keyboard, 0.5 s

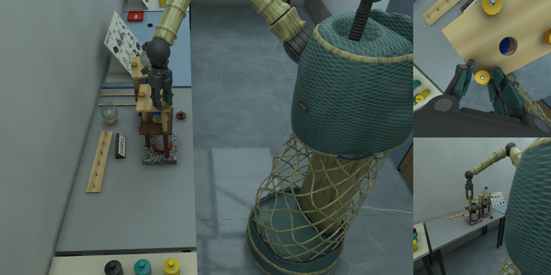R -159 877 1123, 0 100 0, 71 0 70, 39. Base. Camera 1972, 2 69 72, 100 -2 0

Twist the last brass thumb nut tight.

> d1 q57
